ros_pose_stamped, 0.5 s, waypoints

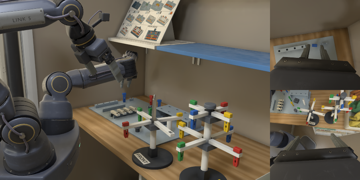R 307 -133 405, 38 41 -83, 73 -68 0, 110. L 326 778 124, -18 42 -89, 93 38 -1, 35. Base. Camera 405 -973 597, -1 96 -28, 100 1 2
right_pose: {position: {x: 0.3073, y: -0.1327, z: 0.4052}, orientation: {x: -0.879, y: -0.380, z: -0.265, w: 0.116}}
right_gripper: {position: 0.1100}
left_pose: {position: {x: 0.3262, y: 0.7783, z: 0.1236}, orientation: {x: -0.544, y: -0.806, z: -0.127, w: 0.195}}
left_gripper: {position: 0.0348}
base: {forward: 0.0000, left: 0.0000, turn_left: 0.000}

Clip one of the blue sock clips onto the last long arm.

right_pose: {position: {x: 0.3076, y: -0.1328, z: 0.4051}, orientation: {x: -0.879, y: -0.380, z: -0.265, w: 0.116}}
left_pose: {position: {x: 0.3235, y: 0.7851, z: 0.1199}, orientation: {x: -0.543, y: -0.806, z: -0.132, w: 0.195}}
base: {forward: 0.0001, left: -0.0001, turn_left: 0.000}
